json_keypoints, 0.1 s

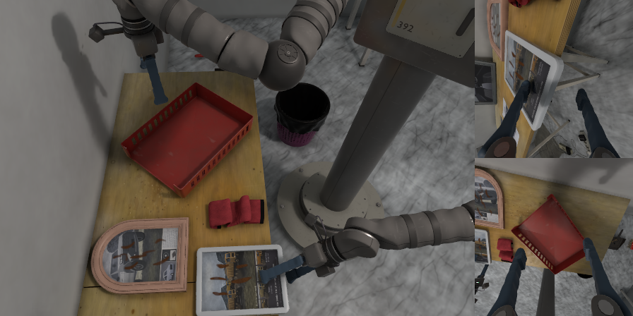R 467 -531 286, 0 0 -100, -56 -83 0, 124. L 628 -31 -19, 53 -48 -70, -52 47 -72, 101. Camera 889 -7 901, -47 -29 -83, -55 84 1
{"right": {"points": [466.5, -530.9, 405.7, 506.6, -471.0, 285.7, 426.4, -590.6, 285.6]}, "left": {"points": [564.8, 27.1, 65.0, 597.0, -2.3, -62.1, 659.4, -59.3, 24.5]}}

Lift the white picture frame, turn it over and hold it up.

{"right": {"points": [466.6, -530.7, 405.7, 506.7, -470.9, 285.7, 426.5, -590.6, 285.7]}, "left": {"points": [552.9, 43.7, 62.2, 584.2, 15.0, -65.1, 646.9, -42.2, 19.7]}}
